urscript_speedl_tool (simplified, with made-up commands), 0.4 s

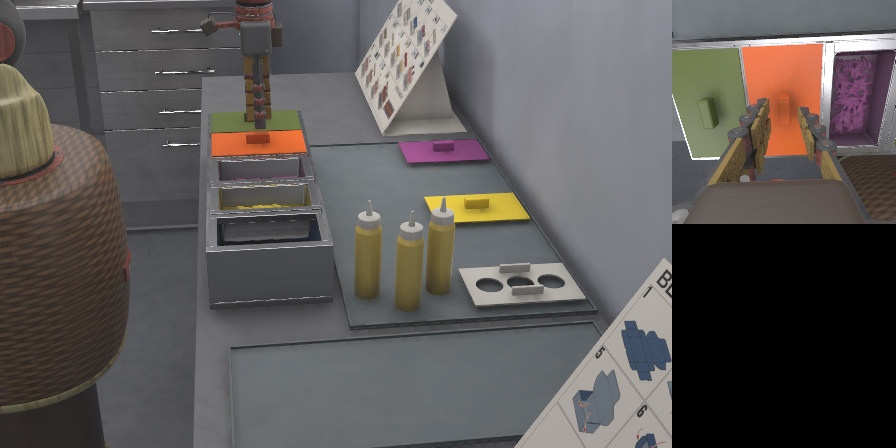R -135 585 1527, 2 100 1, 12 1 -99, 34. Base. Camera 749, 0 47 88, 100 -1 0

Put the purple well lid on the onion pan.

speedl(in_tool([0.178, -0.065, -0.021, -0.02, 0.13, 0.01]), a=5)
rq_move(189)
set_base([0.000, 0.000, 0.000])
